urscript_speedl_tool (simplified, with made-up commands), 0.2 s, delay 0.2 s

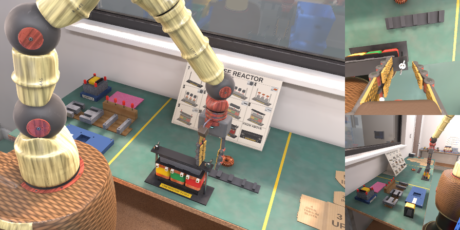R 161 717 810, 1 100 -1, 87 -1 -50, 47. Base. Camera 878, 3 56 83, 100 -6 0

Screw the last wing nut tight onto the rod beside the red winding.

speedl(in_tool([-0.002, 0.004, -0.003, 0.00, 0.01, -2.22]), a=5)
rq_move(164)
set_base([0.000, 0.000, 0.00])
